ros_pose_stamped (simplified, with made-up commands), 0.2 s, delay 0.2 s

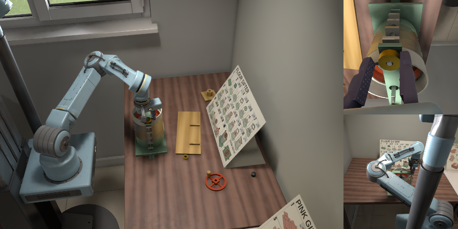R 437 80 218, 0 0 -100, -98 -21 0, 37. Camera 468 -950 1153, 6 74 -67, 99 -12 -4
pose: {position: {x: 0.4370, y: 0.0803, z: 0.2175}, orientation: {x: -0.779, y: 0.628, z: 0.001, w: 0.000}}
gripper: {position: 0.0369}

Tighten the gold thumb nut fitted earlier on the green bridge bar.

pose: {position: {x: 0.4363, y: 0.0795, z: 0.2245}, orientation: {x: -0.780, y: 0.626, z: 0.001, w: 0.001}}
